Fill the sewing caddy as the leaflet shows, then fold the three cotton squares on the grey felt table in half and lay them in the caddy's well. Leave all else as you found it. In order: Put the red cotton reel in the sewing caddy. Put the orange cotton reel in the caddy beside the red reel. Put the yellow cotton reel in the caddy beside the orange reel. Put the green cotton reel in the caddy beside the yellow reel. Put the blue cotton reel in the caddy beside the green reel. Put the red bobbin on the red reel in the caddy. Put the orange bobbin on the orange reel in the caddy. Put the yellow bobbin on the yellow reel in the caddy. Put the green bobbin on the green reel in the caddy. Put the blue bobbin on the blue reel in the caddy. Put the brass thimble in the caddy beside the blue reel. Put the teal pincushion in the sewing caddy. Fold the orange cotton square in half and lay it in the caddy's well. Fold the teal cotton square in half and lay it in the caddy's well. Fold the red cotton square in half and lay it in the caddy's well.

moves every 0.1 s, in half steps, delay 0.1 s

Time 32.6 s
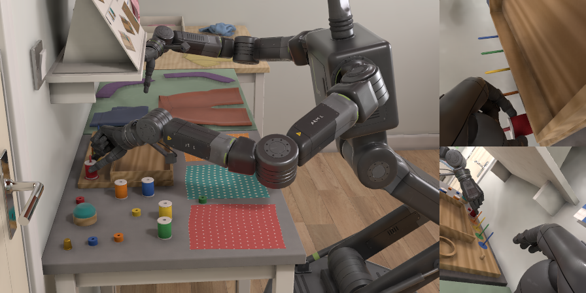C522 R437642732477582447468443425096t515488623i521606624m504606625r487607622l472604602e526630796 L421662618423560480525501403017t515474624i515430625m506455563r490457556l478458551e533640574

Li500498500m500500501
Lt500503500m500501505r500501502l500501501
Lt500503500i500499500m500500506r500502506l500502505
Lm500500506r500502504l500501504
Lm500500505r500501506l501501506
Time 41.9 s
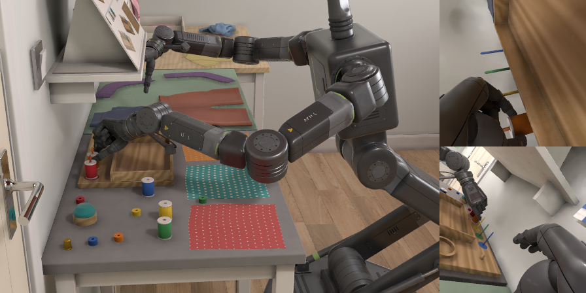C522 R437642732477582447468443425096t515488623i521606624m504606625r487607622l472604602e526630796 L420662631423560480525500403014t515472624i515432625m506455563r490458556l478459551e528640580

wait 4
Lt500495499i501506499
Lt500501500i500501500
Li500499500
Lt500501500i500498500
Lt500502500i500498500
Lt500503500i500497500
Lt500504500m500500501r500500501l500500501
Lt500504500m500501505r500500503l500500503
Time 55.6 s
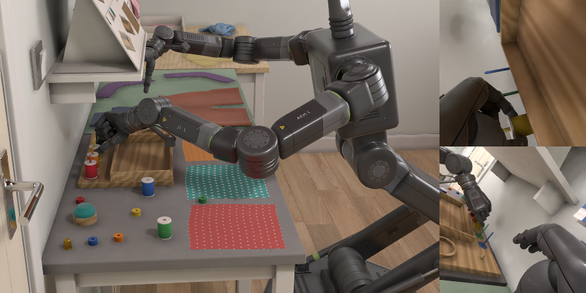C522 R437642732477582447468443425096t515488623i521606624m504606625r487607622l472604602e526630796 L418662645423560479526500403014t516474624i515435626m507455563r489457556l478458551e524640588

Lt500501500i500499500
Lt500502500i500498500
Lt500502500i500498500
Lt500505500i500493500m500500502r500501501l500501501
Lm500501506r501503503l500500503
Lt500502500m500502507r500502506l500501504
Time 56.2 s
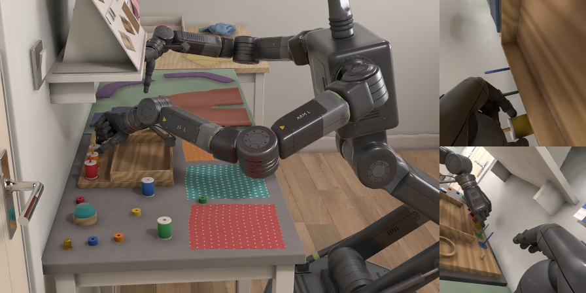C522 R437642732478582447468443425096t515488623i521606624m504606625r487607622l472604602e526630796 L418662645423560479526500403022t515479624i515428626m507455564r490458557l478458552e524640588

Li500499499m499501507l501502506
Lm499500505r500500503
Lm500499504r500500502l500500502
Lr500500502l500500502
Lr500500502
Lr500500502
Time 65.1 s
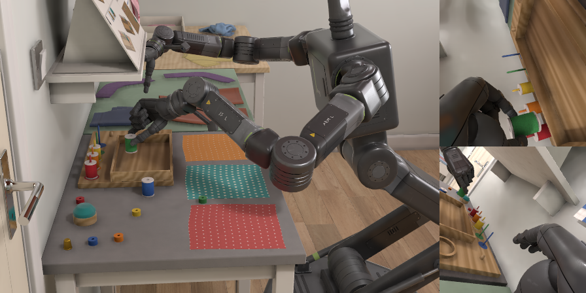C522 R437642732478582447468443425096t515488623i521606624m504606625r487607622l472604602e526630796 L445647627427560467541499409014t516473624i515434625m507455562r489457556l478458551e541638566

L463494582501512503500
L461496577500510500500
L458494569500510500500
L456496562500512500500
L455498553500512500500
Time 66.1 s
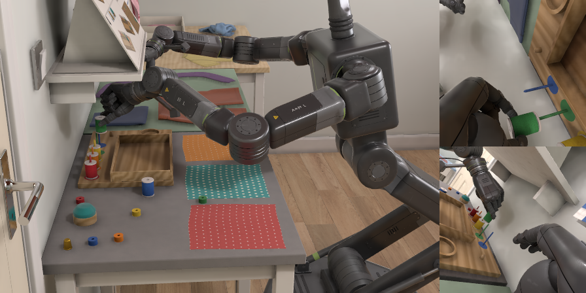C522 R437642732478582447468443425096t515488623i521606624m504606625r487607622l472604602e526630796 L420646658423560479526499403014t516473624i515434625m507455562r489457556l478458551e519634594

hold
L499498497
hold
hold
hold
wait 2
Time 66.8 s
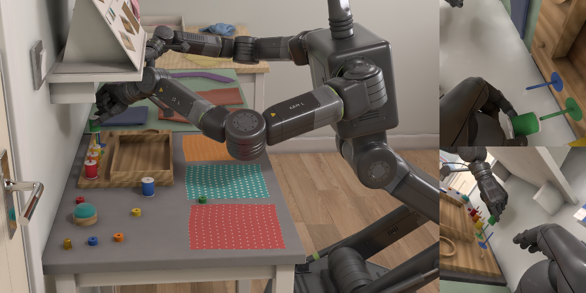C522 R437642732477582447468443425096t515488623i521606624m504606625r487607622l472604602e526630796 L417646658422559479526500403014t516473624i515434625m507455562r489457556l478458551e517633597

L503498497
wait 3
L505498498
L507500498
L506506500
L504508500
L503510499
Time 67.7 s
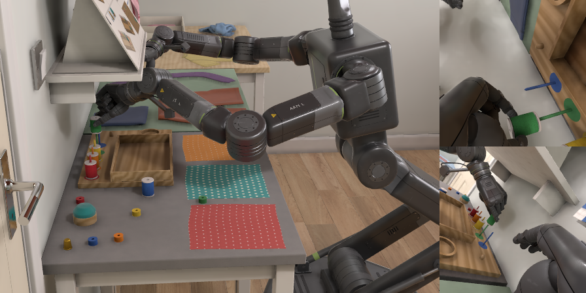C522 R437642732478582447468443425096t515488623i521606624m504606625r487607622l472604602e526630796 L417647658422559479526500403014t516473624i515434625m507455562r489457556l478458551e517634597

L503510499
L503512499
L503514499
L503520499
L503526497
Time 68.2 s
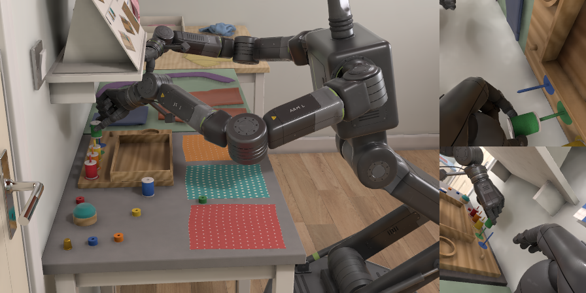C522 R437642732478582447468443425096t515488623i521606624m504606625r487607622l472604602e526630796 L418650658422559479526500403014t516473624i515434625m507455562r489457556l478458551e518636597

L503528497
L501528498
L503528499
L503528499
L503520499
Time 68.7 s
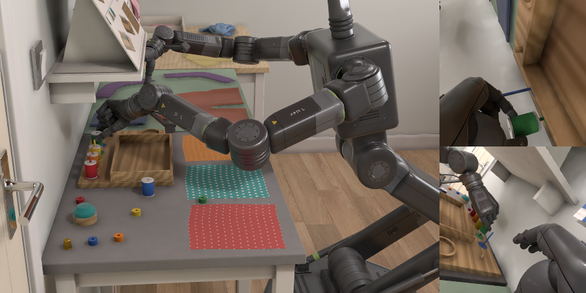C522 R437642732478582447468443425096t515488623i521606624m504606625r487607622l472604602e526630796 L418658658423560479526500403014t516473624i515434625m507455562r489457556l478458551e519640597

L503514499
L503506499
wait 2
Lt500493498i501508498
Lt500498500i500503500
Lt500501500i500499500
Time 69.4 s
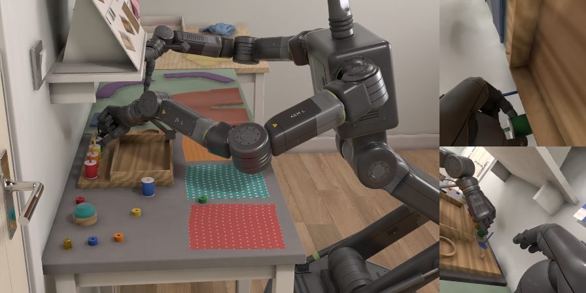C522 R437642732477582447468443425096t515488623i521606624m504606625r487607622l472604602e526630796 L418662658422559479526500403014t515473624i515434625m507455562r489457556l478458551e520642597

Lt500501500i500499500
Lt500502500i500498500
Lt500502500i500498500
Lt500504500i500496500
Lm500501504r500501502l500501501
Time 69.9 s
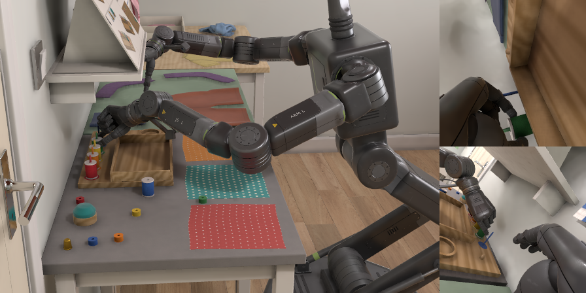C522 R437642732478582447468443425096t515488623i521606624m504606625r487607622l472604602e526630796 L418662658422559479526500403019t515476624i515431625m507455562r489457556l478458551e520642597

Li500497500m500501506r500502506l501502505
Lm500500506r500501504l500501504
Lt500501500i500499500m499500506r501503504l500501503
Lm499500505r501502504l500500502
Lm500501504
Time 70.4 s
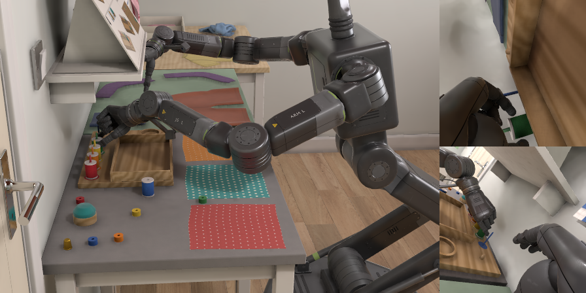C522 R437642732478582447468443425096t515488623i521606624m504606625r487607622l472604602e526630796 L418662658422559479526500403023t515479624i515427625m506456571r490460562l478460555e520642597

Lm500500502r500500502l501500502
Lm500500502r500500502
Lm500500501l500500502
L510488502r499499501l500500502
L525474508
L539462509
L552462505500504500500
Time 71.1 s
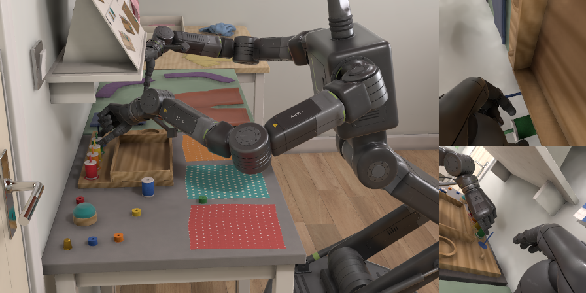C522 R437642732478582447468443425096t515488623i521606624m504606625r487607622l472604602e526630796 L420660659422559479526500403023t515480624i515427625m506457574r490460566l478460559e520642596

L555470491501510498500i500499500
L551482473501518498500e525488443
L549488453501522498500t500501500
L547492435500522500500
L546492417500522500500
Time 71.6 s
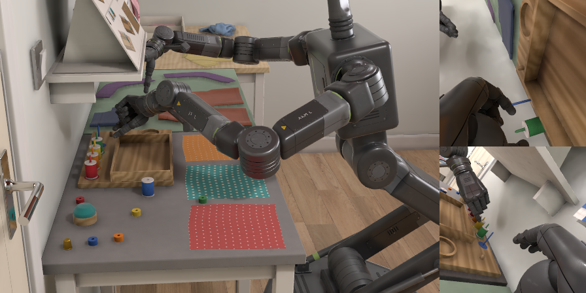C522 R437642732478582447468443425096t515488623i521606624m504606625r487607622l472604602e526630796 L432654656421560487515499401024t515480624i515426625m506457574r490460566l478460559e526640584

L545494406501524498500
L543494396501524498500t500501500
L542494394501524498500
L541496391501522498500i500499500
L542496394502522501500
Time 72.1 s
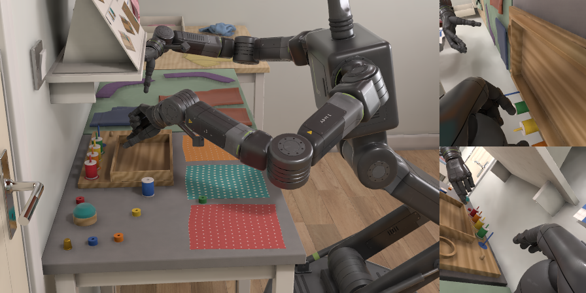C522 R437642732477582447468443425096t515488623i521606624m504606625r487607622l472604602e526630796 L443652633420560504495499400025t515481624i515426625m506457574r490460566l478460559e541637565

L541500400502524501500
L540502408501524498500
L538510420501522498500
L535522432500522500500
L528528444500518500500e521502491
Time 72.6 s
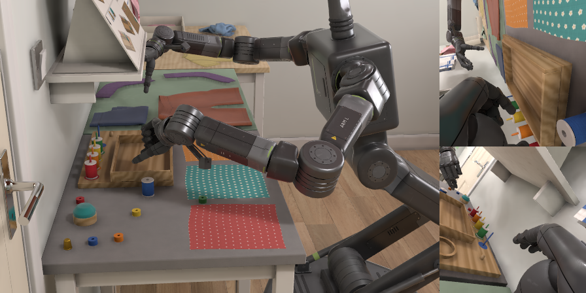C522 R437642732477582447468443425096t515488623i521606624m504606625r487607622l472604602e526630796 L454653609423560520475500403026t515481624i515425625m506457574r490460566l478460559e554637556

L522526459500514500500
L514518475500510500500
L508508490
hold
hold
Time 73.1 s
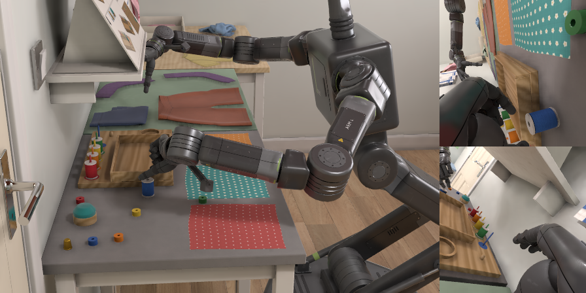C522 R437642732477582447468443425096t515488623i521606624m504606625r487607622l472604602e526630796 L458659600426560529464501407026t515481624i515425625m506457574r490460566l478460559e558638555

hold
L500506500
L500516500
L500526500
L503528499498500499500
L503524499
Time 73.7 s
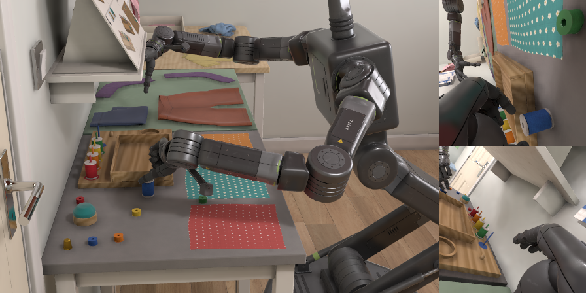C522 R437642732478582447468443425096t515488623i521606624m504606625r487607622l472604602e526630796 L458662600426560529464500407026t515481624i515425625m506457574r490460566l478460559e558639555

L503516499
hold
L500500500
hold
Lt500495500i500506500
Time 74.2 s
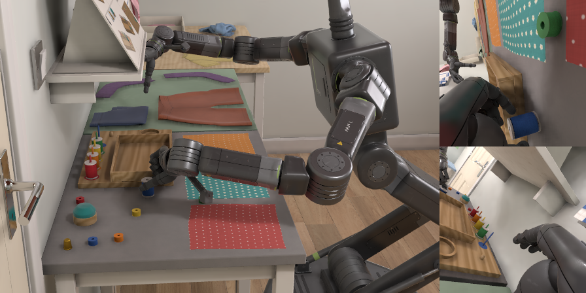C522 R437642732477582447468443425096t515488623i521606624m504606625r487607622l472604602e526630796 L458666600426561529464500407026t515481624i515425625m506457574r490460566l478460559e558641556

Lt500489500i500511500
Lt500489500i500512500
Lt500498500i500503499
Lt501495499i501506498m500500498r500500499l501500499
Lt501490497i502510497m500500497r500500497l501500497
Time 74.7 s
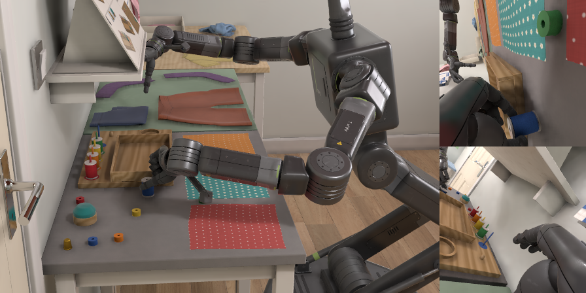C522 R437642732477582447468443425096t515488623i521606624m504606625r487607622l472604602e526630796 L458666600426561528464500407015t515474625i515433626m506457574r490460566l478460559e558641556

Lt501489497m500500497
Lt501489497i501511497m500500497r500500497l501500497
Lm500500497r500500497
Lm500500497l500500498
Lm500500497r500500497l500500498
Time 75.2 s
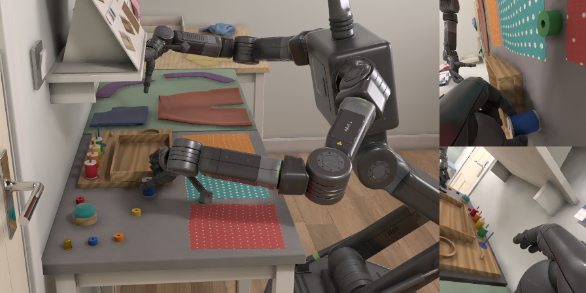C522 R437642732477582447468443425096t515488623i521606624m504606625r487607622l472604602e526630796 L458666600426561528464500407013t515473624i515434625m506456570r490460562l479460556e558641556

L502494501
L502476501m500500497r500499497l500499498
L503452503499498502500
L498428516501492503500m500500497l500499498
L493420534502488501500e489470496
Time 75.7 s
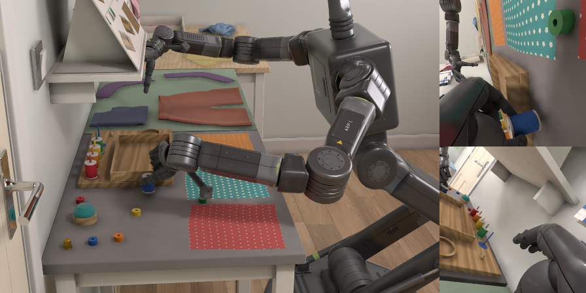C522 R437642732478582447468443425096t515488623i521606624m504606625r487607622l472604602e526630796 L458662600425561528464500407013t515473624i515434625m507456565r490459558l478459553e558639555

L486438552500484500500m500499498r500499499l500499499
L480462567500480500500
L477480581502478501500
L474484589501478503500t500490498r500499499
L470486598499478502500
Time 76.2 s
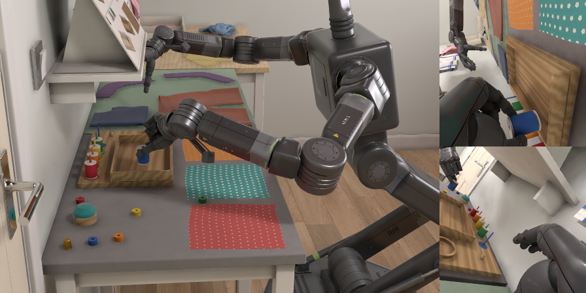C522 R437642732478582447468443425096t515488623i521606624m504606625r487607622l472604602e526630796 L454649614422560517479500402014t515473624i515434625m507455563r490458557l478458551e554635556

L468488603500478500500
L466488607500478500500e432490546
L464490608502478501500
L459490609501478503500
L455494603499478502500
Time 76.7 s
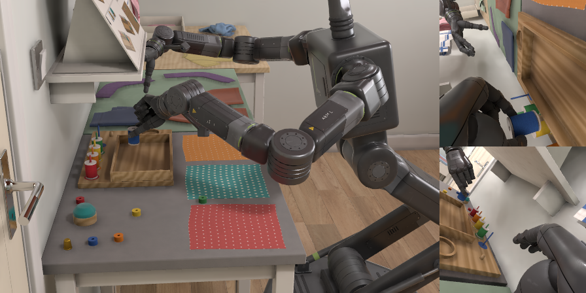C522 R437642732477582447468443425096t515488623i521606624m504606625r487607622l472604602e526630796 L445646640420560501499500400014t515473624i515434625m507455562r490458556l478458551e538634567

L454494596500478500500
L450494588500476500500
L448496576500476500500
L447498565499478502500
L444498545499484502500
